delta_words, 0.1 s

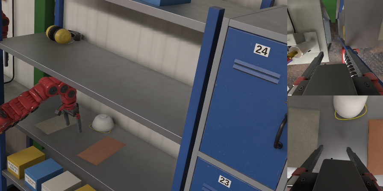R -225 1012 1667, 15 97 20, 78 1 -63, 80. L -680 821 1949, 0 100 0, 77 0 -64, 80. Camera 1057, 6 43 90, 99 -13 0

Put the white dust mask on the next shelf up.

R right 27 up 15 away 16 tipaway 11 ccw 3 tipright 8 L right 1 tipaway 0
